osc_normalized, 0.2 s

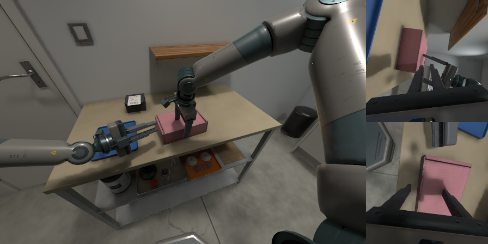R 581 -102 73, 23 4 -97, 95 19 23, 100. L 560 24 115, 45 -88 -12, 30 2 95, 21. Base. Camera 137 -17 485, 75 -16 -65, -21 -98 0

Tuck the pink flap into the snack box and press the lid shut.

[-0.001, -0.003, 0.097, 0.000, 0.000, 0.000, -0.56, 0.102, 0.063, -0.007, 0.018, -0.039, 0.062, 0.68, 0.000, 0.000, 0.000]
